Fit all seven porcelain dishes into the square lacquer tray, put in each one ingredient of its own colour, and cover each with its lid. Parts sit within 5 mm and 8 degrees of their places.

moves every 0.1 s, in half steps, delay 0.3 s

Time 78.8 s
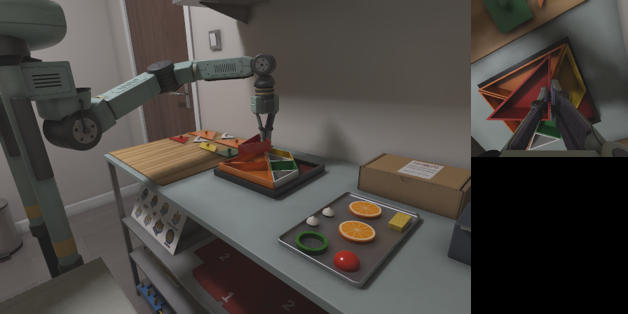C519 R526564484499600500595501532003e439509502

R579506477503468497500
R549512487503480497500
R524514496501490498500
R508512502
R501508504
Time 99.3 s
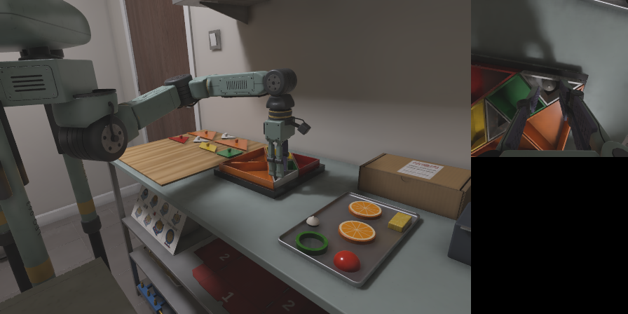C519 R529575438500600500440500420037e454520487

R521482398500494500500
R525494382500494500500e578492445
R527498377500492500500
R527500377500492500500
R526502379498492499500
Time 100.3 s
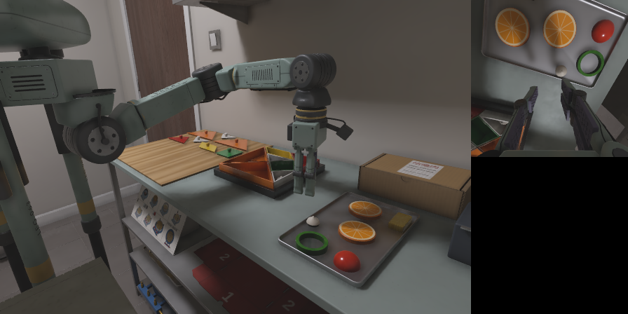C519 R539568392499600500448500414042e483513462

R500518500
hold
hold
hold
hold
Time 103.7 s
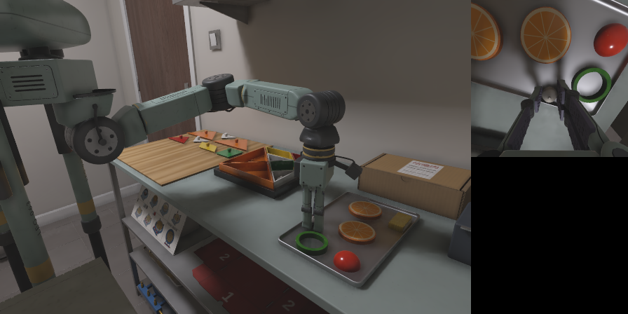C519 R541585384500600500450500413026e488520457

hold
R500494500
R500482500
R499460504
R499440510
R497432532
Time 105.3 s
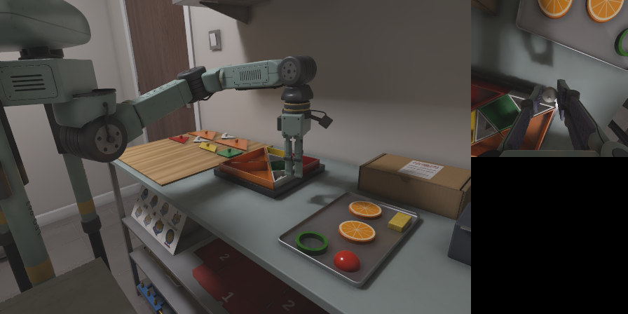C519 R537568423500600499452500412027e465515479

R485502627500496500500
R487504611
R490506587
R494512557
R498516529
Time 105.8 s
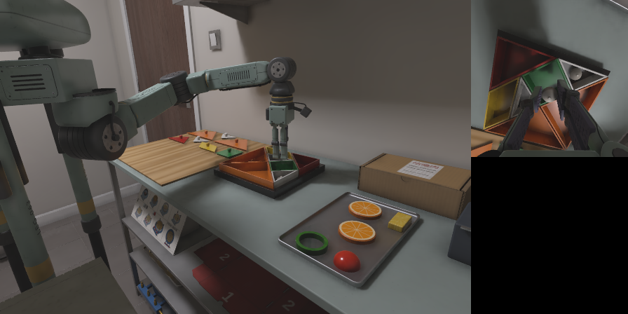C519 R533568454500600499454499411027e449517488

R500514508
R500508500
R500504500
hold
hold
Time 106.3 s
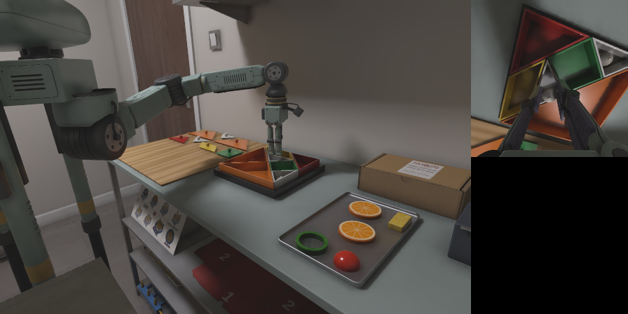C519 R531571471500600500455500411027e444519491

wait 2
R500502500
R500508500500498500500
R500514500
R500518500
R500516500
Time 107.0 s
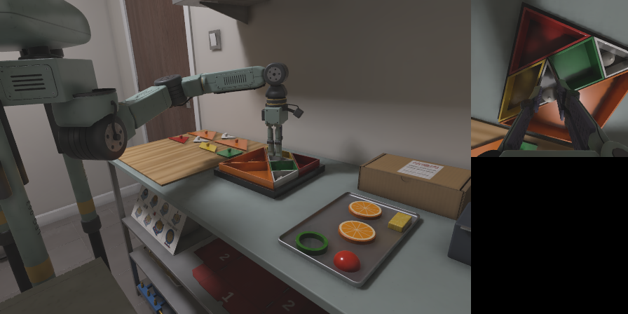C519 R531572471500600500455500411027e444520491

R500510500
R500504500
hold
hold
R500500500500500500510
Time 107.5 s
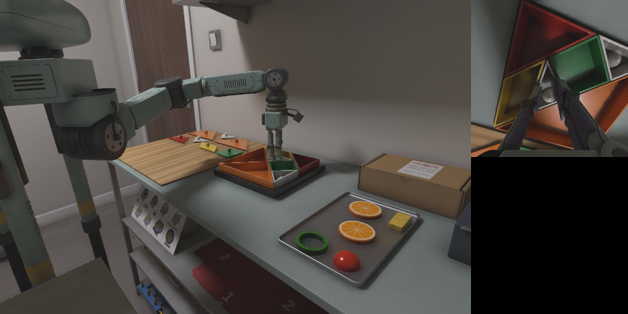C519 R531575471500600500455500410027e444521491

R500500500500500500509
hold
hold
hold
hold
hold
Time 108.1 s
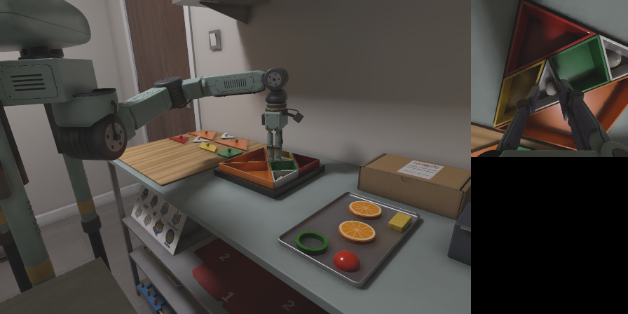C519 R531575471500600500455500410036e444521491

R501494498500500500540
R502484494500500500540
R510466480500500500540
R522458460500500500540
R540466432500498500536
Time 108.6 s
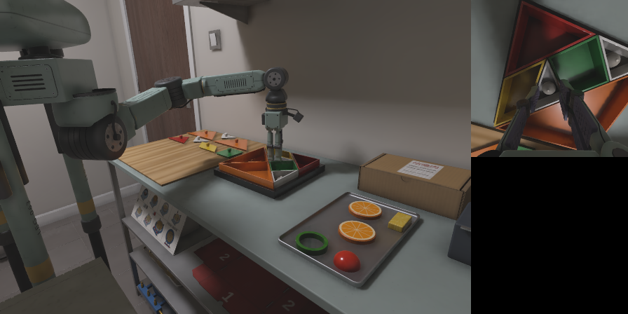C519 R531574471500600500455500411039e444521491

R553484409
R562494391
R564500385500498500500
R565500381
R564500385500498500500
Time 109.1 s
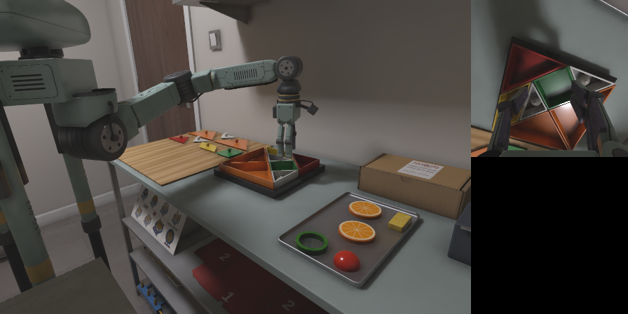C519 R539567457500600500456500410076e454517486

R564500383
R564500383501498498500
R564500385501498498500
R562502393
R555512401
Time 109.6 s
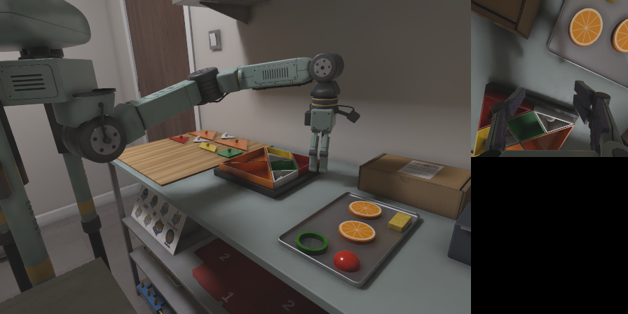C519 R558567424499600500458499409086e477515469

R545524423501498498500
R528536452
R515540477
R505534495
R502518499
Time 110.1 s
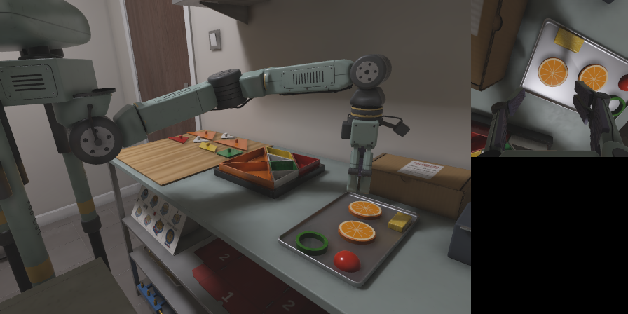C519 R571570399499600500459500409085e494517446

R500508500
hold
hold
hold
hold
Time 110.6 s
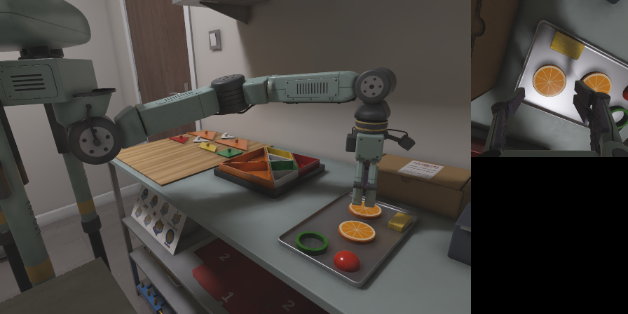C519 R573576397500600500459500409086e496520444

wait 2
R498506499
R498512501
R498522501
R500530500
R500536500
R500536500
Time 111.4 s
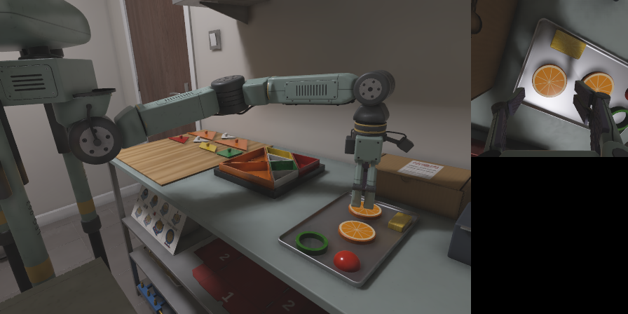C519 R572578397500600500459500409085e496521445

R500526500
R500514500
hold
R500502500
R500500500500500500484
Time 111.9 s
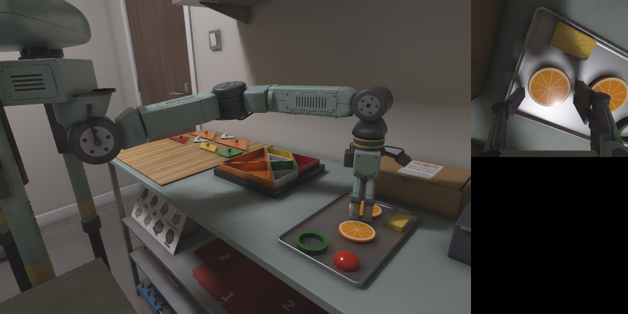C519 R572586397500600500459500409086e496525445

hold
hold
hold
hold
hold
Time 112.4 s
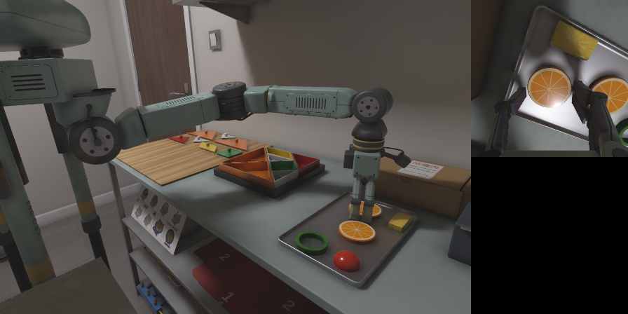C519 R572586397500600500459500409078e496525446

R500500500500500500497
hold
hold
R500500500500500500496
R500500500500500500490
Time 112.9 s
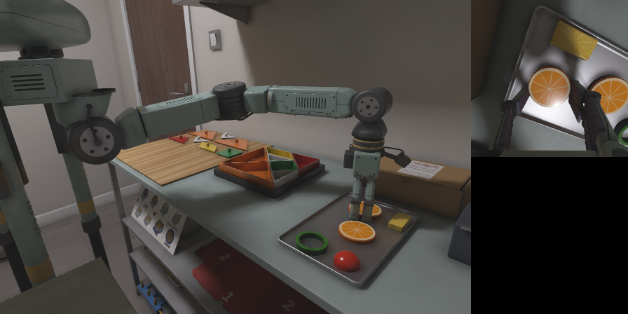C519 R572586397500600500459500409070e496525445

R500502500500500500510
hold
hold
R500500500500500500495
hold
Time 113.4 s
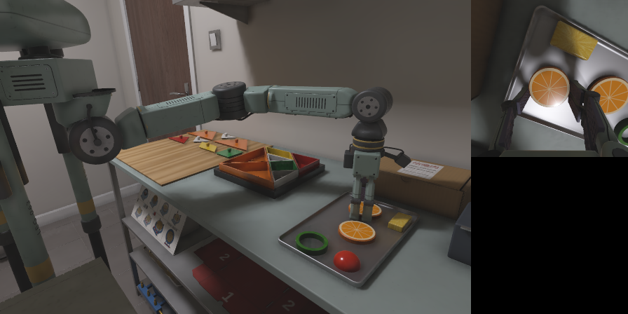C519 R572586397500600500459500409069e496525446

hold
hold
hold
R500500500
hold
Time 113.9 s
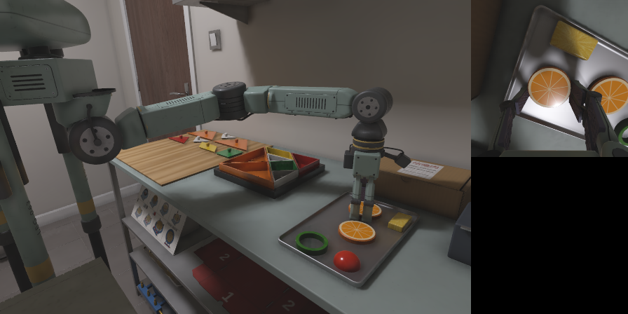C519 R572586397500600500459500409071e496525446

hold
R500494500
R500482500
R498460501
R494440507500496500500
R480432519500488500500
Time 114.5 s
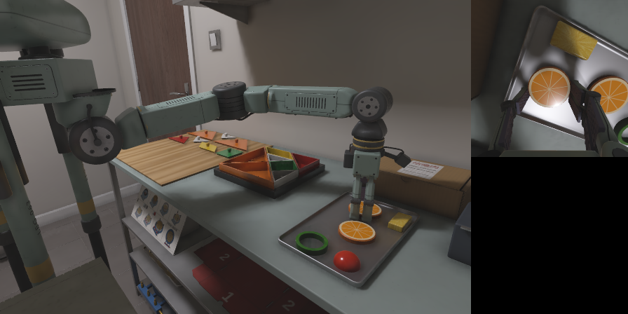C519 R572585397500600500459500409070e496525446

R459438536500480500500e468474547
R436456557500472500500e450476573
R417474572499462502500e433480591
R406490582499456502500
R403498585499454502500
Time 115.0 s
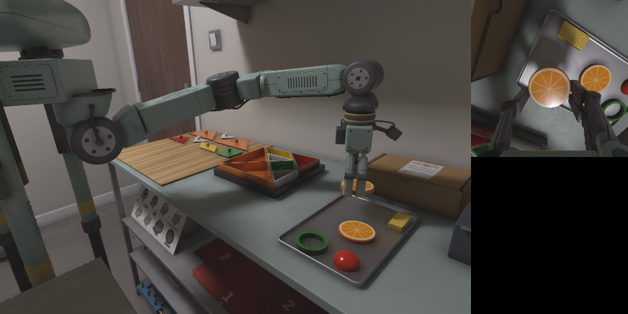C519 R566571402500600500469500405070e492518450

R401502586499454502500
R401502586499452502500
R401500584499454502500
R401500586499454502500
R401500586499454502500
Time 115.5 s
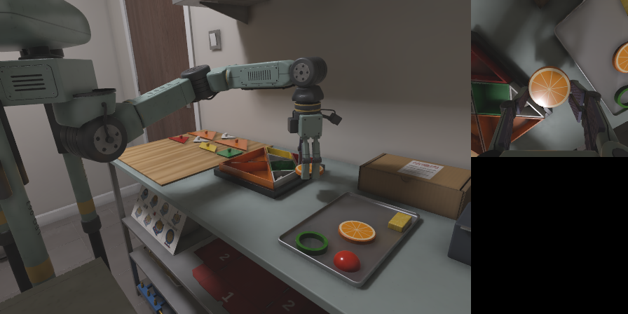C519 R542569424501600500508500400070e471514474

R406502583499454502500
R417504572499460502500
R434508556499468502500
R459514534499480502500
R480518519499490502500
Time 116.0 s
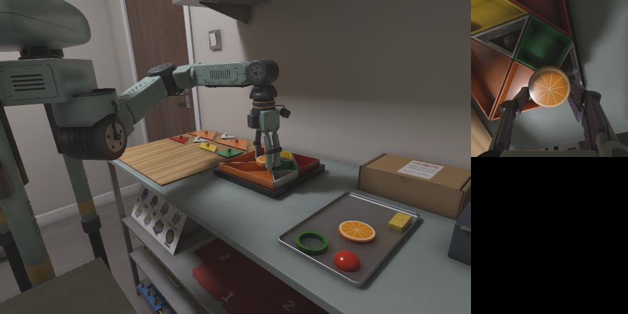C519 R517569446501600500547500412070e441511489

R494514507
R499508502
R500504500
hold
hold
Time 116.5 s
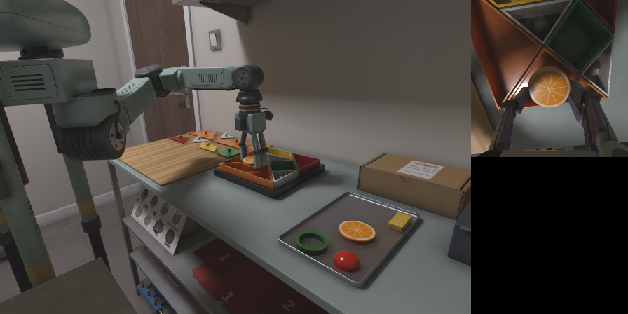C519 R509572452500600499558499418070e428512493

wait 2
R500502500
R501508498
R499518498
R498524499
R499528502
R500528500
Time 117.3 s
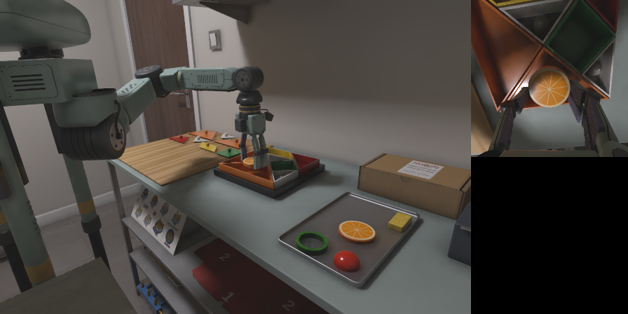C519 R509573452500600500558500418070e428512493

R501530498
R500528500
R500520500
R500512500
hold
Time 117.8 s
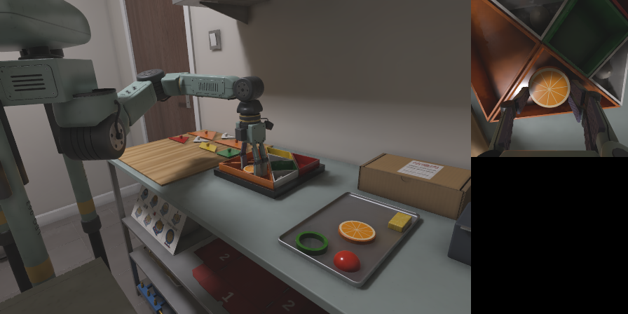C519 R509580452500600500558500418070e429515493

hold
hold
R500500500500500500508
hold
hold
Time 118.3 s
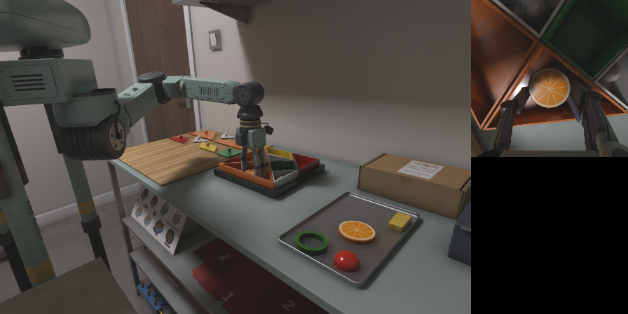C519 R509583452500600500558500418070e429517494

hold
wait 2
R500492500
R500482500500500500508
R500462500
R502446499
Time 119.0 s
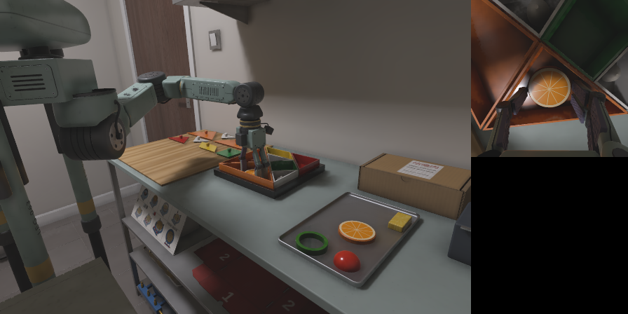C519 R509583452500600500558500418078e429517494

R508436486500508500500e513478491
R519442470500518500500
R536458446500532500500
R551478423500544500500
R562494405500554500500
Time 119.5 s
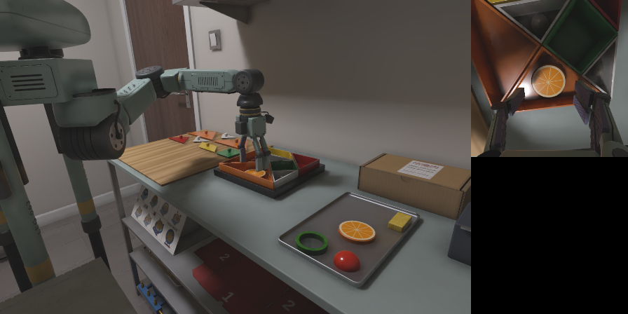C519 R510573451500600500556499417086e429512492

R569498397500562500500
R569502397500562500500
R569502397500562500500
R569500395501562498500
R572500394499564498500
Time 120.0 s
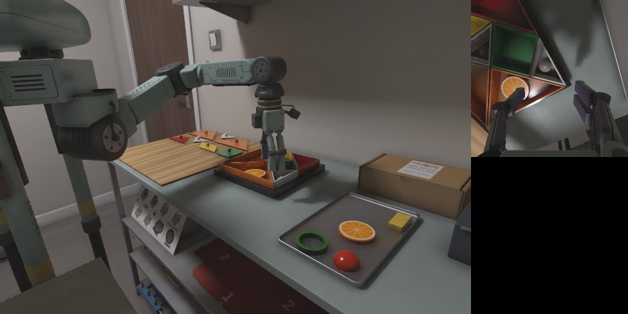C519 R523567430500600500517500402086e452511485

R571500395499562498500
R571500397501562498500
R568502399501560498500
R566506398498560499500
R558516414499550498500
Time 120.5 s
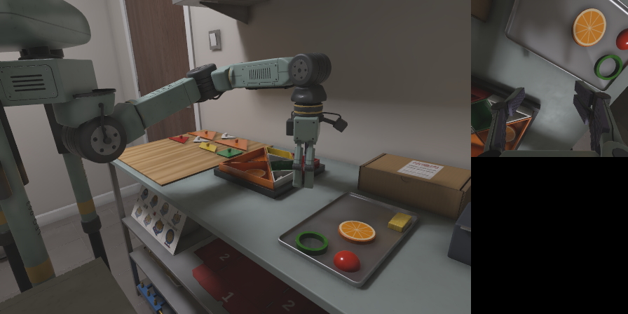C519 R542567403499600500461499408086e479513466

R545526436501540498500
R530536461501526498500
R516540482499512498500
R505528495
R502516501
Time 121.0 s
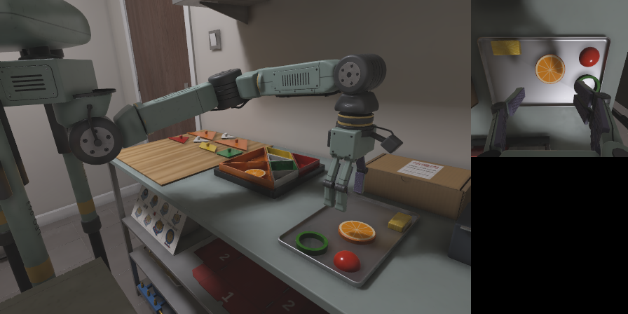C519 R557570379499600500422499437086e495517443

R499508502
R499504502500500500500
hold
hold
hold
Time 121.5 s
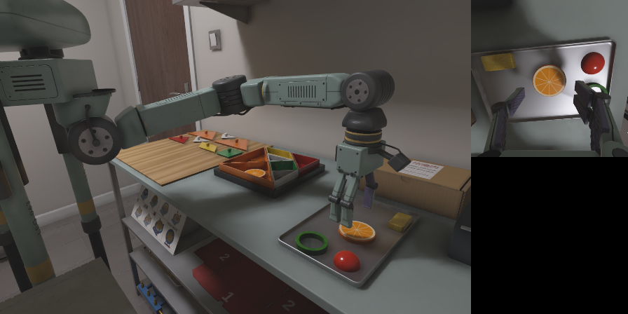C519 R559576376500600500419500441086e497521442

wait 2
R500506500
R500512500
R499522502
R500530500
R500536500
R500536500
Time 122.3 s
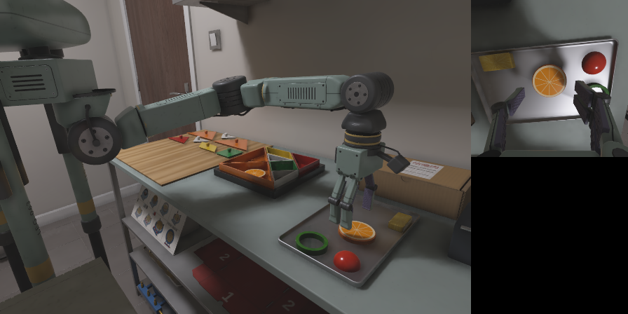C519 R559577377500600500419500441086e497521442

R500526500
R500516500
hold
hold
R500500500500500500483
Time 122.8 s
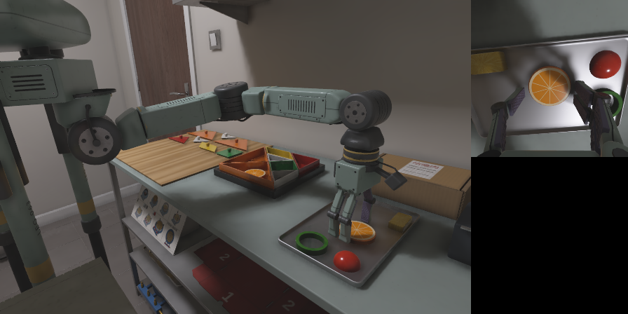C519 R559585377500600500419500441086e497525442

hold
hold
hold
hold
hold
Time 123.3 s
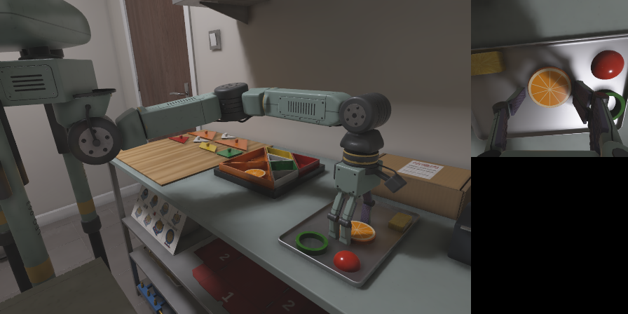C519 R559586377500600500419500441081e497526443

hold
hold
R500494500
R500482500
R498458501
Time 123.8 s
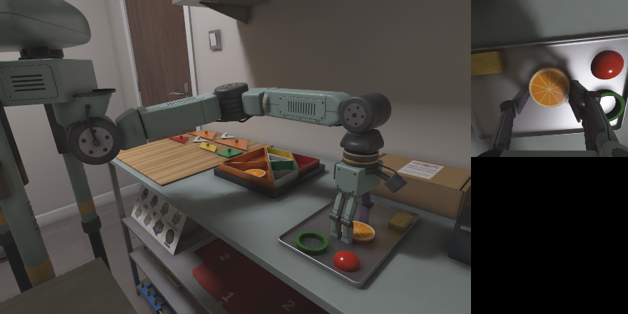C519 R559586377500600500419500441070e497525442

R495440509
R487430530
R475436553
R462456583e456484573
R452478603
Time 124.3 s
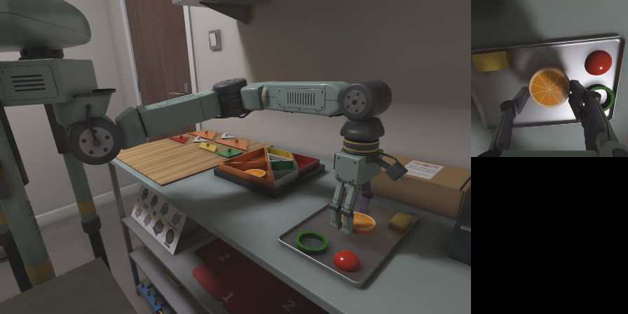C519 R559579377500600500419500441070e497522443

R446494616
R443500619
R444500617
R443500621
R445500620
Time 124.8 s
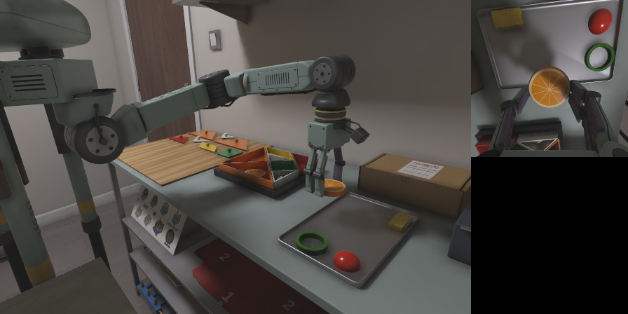C519 R549569399501600500419500441070e484517462

R445502620
R442502623
R443500619
R443500621
R445500620e407518536
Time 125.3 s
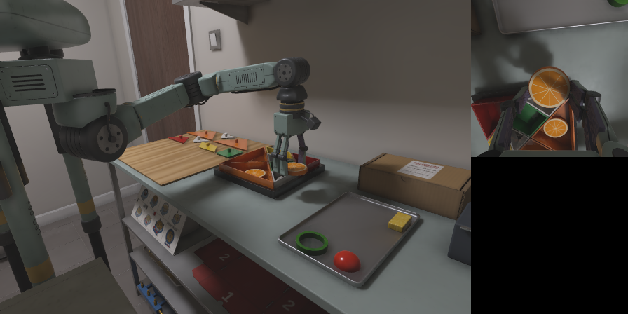C519 R534569430500600500419500441070e461518483

R446500618
R447500614
R453502601502502501500
R461506580
R475514551
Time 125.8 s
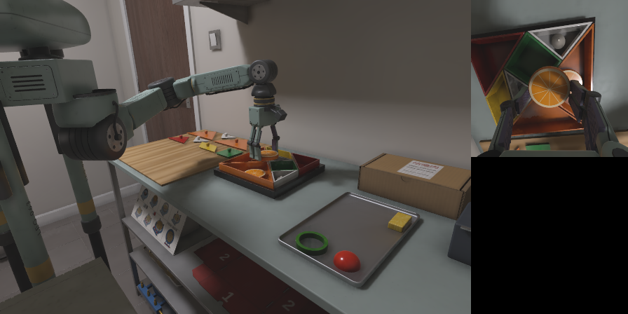C519 R519569462500600500419500441070e436522493

R489518526
R497514510
R499508502
hold
hold
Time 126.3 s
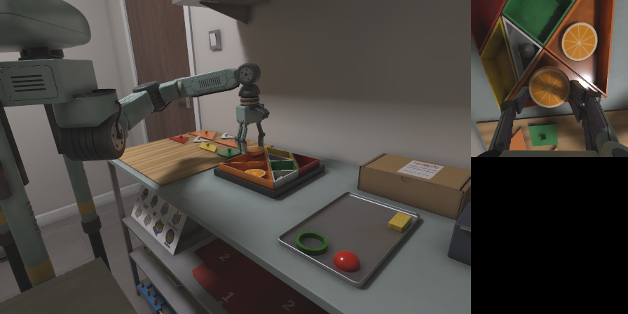C519 R511571480500600500418500442070e423525496

hold
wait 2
R502504501
R501508502
R499518502
R500524500
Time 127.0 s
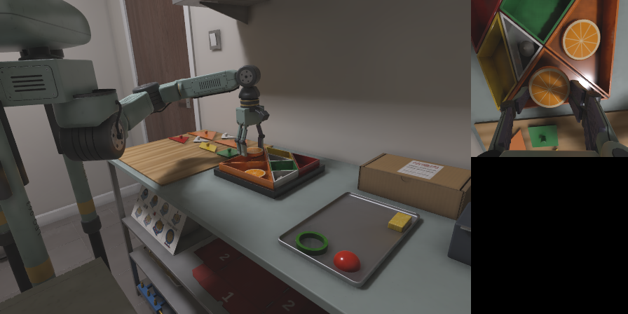C519 R510572480500600500418500442070e423525496

R500528500
R500528500
R498530499
R498528499
R500520500
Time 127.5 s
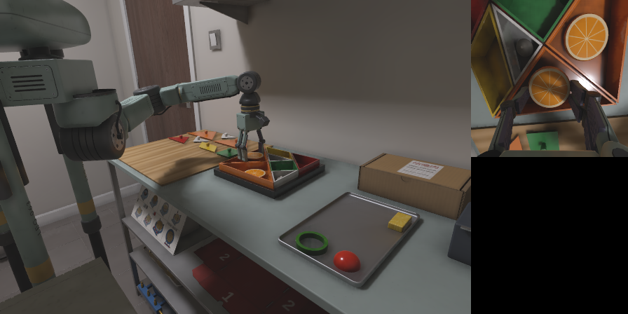C519 R511578480500600500418500442070e423528496

R500512500
hold
hold
hold
R500500500500500500508
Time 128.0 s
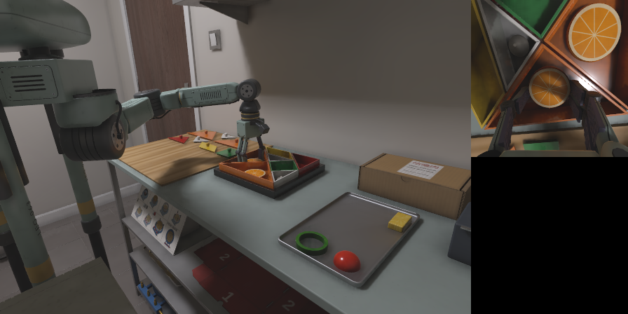C519 R510583480500600500418500442070e422531497

hold
hold
hold
hold
hold
R500492500
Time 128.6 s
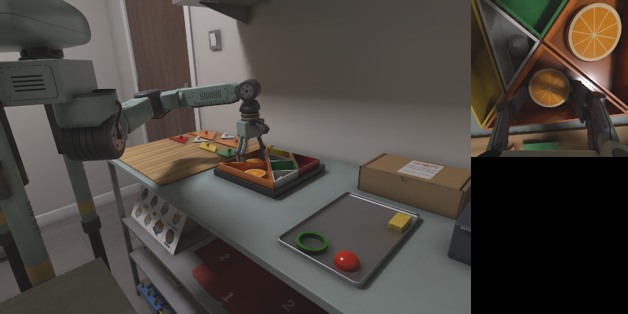C519 R510583480500600500418500442078e422531497

R500482500500500500466
R502460501
R503440497
R513434483500506500500
R526442466499514502500e536454489
R548462441499526502500e559450483
R562482420500534500500e576468480
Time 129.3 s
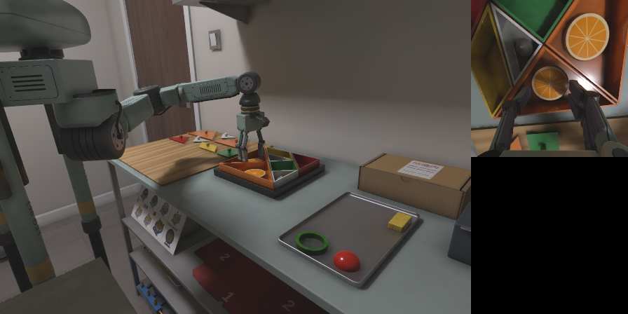C519 R511576480500600500418500442063e423527496

R575496405500540500500e592488476
R581500396500544500500
R582500394500544500500
R579500396499544498500
R579500398499544498500
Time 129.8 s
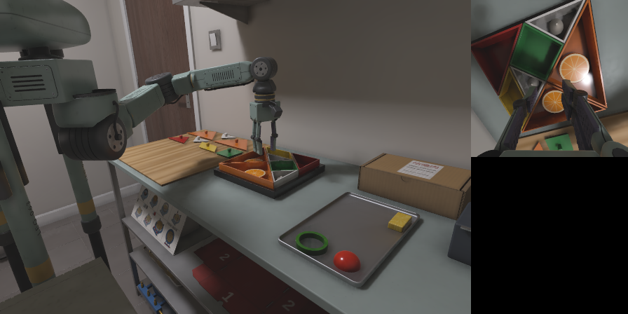C519 R523567464499600500407499463044e439518492

R581500396501544498500
R581500396501544498500
R581500396501544498500
R581500398498542499500
R582500394498544499500
